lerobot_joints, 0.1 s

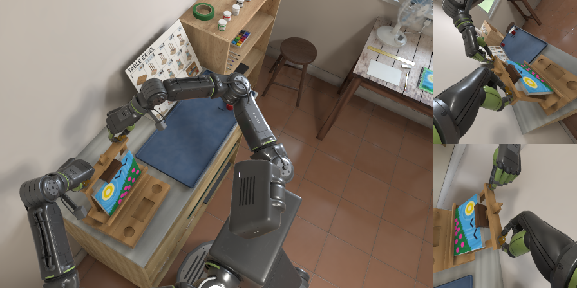R joints 111 34 -86 88 102 -60 -4, 546 -50 345, 19 5 -98, 50 85 14, 5, tips 7 33 123, 17 62 125, 7 44 64, -10 41 57, -22 41 52. L joints 105 40 -77 77 120 -79 -55, 534 137 347, 25 -6 -97, 5 100 -5, 2, tips 19 -35 124, 16 -60 126, 7 -44 64, -9 -41 57, -21 -40 52. Torso joints 421. Base. Camera 49 358 1276, 19 -51 -84, -87 -49 10
{"right_j1.pos": 111.2, "right_j2.pos": 34.2, "right_j3.pos": -86.3, "right_j4.pos": 88.0, "right_j5.pos": 102.0, "right_j6.pos": -60.1, "right_j7.pos": -4.0, "right_grip.pos": 6, "right_thumb_x.pos": 6.9, "right_thumb_y.pos": 32.6, "right_thumb_z.pos": 122.7, "right_index_x.pos": 17.3, "right_index_y.pos": 61.8, "right_index_z.pos": 124.6, "right_middle_x.pos": 6.8, "right_middle_y.pos": 44.0, "right_middle_z.pos": 63.6, "right_ring_x.pos": -9.6, "right_ring_y.pos": 40.6, "right_ring_z.pos": 57.3, "right_little_x.pos": -21.5, "right_little_y.pos": 40.5, "right_little_z.pos": 51.6, "left_j1.pos": 105.3, "left_j2.pos": 39.9, "left_j3.pos": -76.8, "left_j4.pos": 77.3, "left_j5.pos": 120.0, "left_j6.pos": -79.2, "left_j7.pos": -54.6, "left_grip.pos": 2, "left_thumb_x.pos": 18.8, "left_thumb_y.pos": -35.0, "left_thumb_z.pos": 123.9, "left_index_x.pos": 15.6, "left_index_y.pos": -59.5, "left_index_z.pos": 125.7, "left_middle_x.pos": 6.9, "left_middle_y.pos": -43.6, "left_middle_z.pos": 64.3, "left_ring_x.pos": -9.5, "left_ring_y.pos": -41.0, "left_ring_z.pos": 56.9, "left_little_x.pos": -21.4, "left_little_y.pos": -40.4, "left_little_z.pos": 51.9, "t1.pos": 420.8, "forward.pos": 0.0, "left.pos": 0.0, "turn_left.pos": 0.0}

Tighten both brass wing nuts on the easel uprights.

{"right_j1.pos": 111.6, "right_j2.pos": 34.1, "right_j3.pos": -86.6, "right_j4.pos": 88.2, "right_j5.pos": 101.4, "right_j6.pos": -60.2, "right_j7.pos": -3.1, "right_grip.pos": 0, "right_thumb_x.pos": 16.3, "right_thumb_y.pos": 44.6, "right_thumb_z.pos": 120.4, "right_index_x.pos": 17.3, "right_index_y.pos": 52.3, "right_index_z.pos": 121.7, "right_middle_x.pos": 6.8, "right_middle_y.pos": 44.9, "right_middle_z.pos": 62.7, "right_ring_x.pos": -9.7, "right_ring_y.pos": 41.1, "right_ring_z.pos": 56.9, "right_little_x.pos": -21.4, "right_little_y.pos": 41.3, "right_little_z.pos": 51.2, "left_j1.pos": 104.2, "left_j2.pos": 38.4, "left_j3.pos": -75.2, "left_j4.pos": 74.4, "left_j5.pos": 121.8, "left_j6.pos": -83.3, "left_j7.pos": -63.1, "left_grip.pos": 0, "left_thumb_x.pos": 14.2, "left_thumb_y.pos": -45.5, "left_thumb_z.pos": 120.7, "left_index_x.pos": 18.4, "left_index_y.pos": -44.7, "left_index_z.pos": 120.9, "left_middle_x.pos": 6.9, "left_middle_y.pos": -44.6, "left_middle_z.pos": 63.1, "left_ring_x.pos": -10.5, "left_ring_y.pos": -41.9, "left_ring_z.pos": 56.3, "left_little_x.pos": -21.0, "left_little_y.pos": -40.4, "left_little_z.pos": 51.8, "t1.pos": 420.8, "forward.pos": 0.0, "left.pos": -0.1, "turn_left.pos": 0.0}
